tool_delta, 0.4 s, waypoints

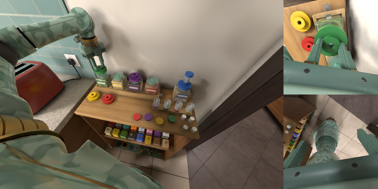R 404 140 -38, 1 100 0, 55 -1 -83, 110. L -245 299 488, 0 100 0, 59 0 81, 35. Base. Head 27 48. Camera 463, 0 74 67, 100 0 0

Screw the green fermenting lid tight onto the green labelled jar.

R500500500 L500501515500500500496 B500500500 E500500
